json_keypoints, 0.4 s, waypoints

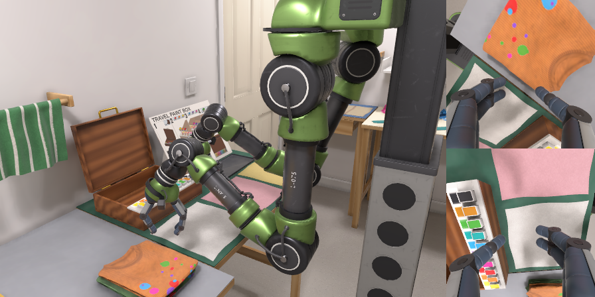R 516 -10 133, 1 0 -100, -100 3 -1, 50, tips 0 -34 145, 12 33 147, -12 33 147. L 425 273 108, 0 0 -100, 81 58 0, 48, tips 0 33 145, 12 -32 146, -12 -32 146. Base. Camera -167 873 640, 52 -78 -34, -84 -54 -2
{"right": {"points": [515.2, -9.1, 252.7, 551.0, -10.7, 133.0, 481.2, -8.5, 132.5], "thumb": [0.0, -33.9, 145.5], "index": [11.5, 32.9, 146.6], "middle": [-11.5, 33.0, 146.7]}, "left": {"points": [425.1, 273.1, 228.2, 453.0, 292.9, 108.3, 398.0, 253.5, 108.1], "thumb": [0.0, 32.8, 145.1], "index": [11.5, -31.9, 146.5], "middle": [-11.5, -31.9, 146.5]}, "base": [0.0, 0.0, 0.000]}

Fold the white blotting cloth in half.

{"right": {"points": [443.4, -15.1, 190.6, 478.3, -17.1, 70.6, 408.6, -13.7, 70.6], "thumb": [0.0, -34.6, 145.3], "index": [11.5, 32.7, 146.6], "middle": [-11.5, 33.0, 146.8]}, "left": {"points": [434.7, 186.5, 189.6, 469.5, 194.6, 69.8, 400.9, 178.6, 69.5], "thumb": [0.0, 34.1, 145.2], "index": [11.5, -32.9, 146.6], "middle": [-11.5, -32.9, 146.6]}}
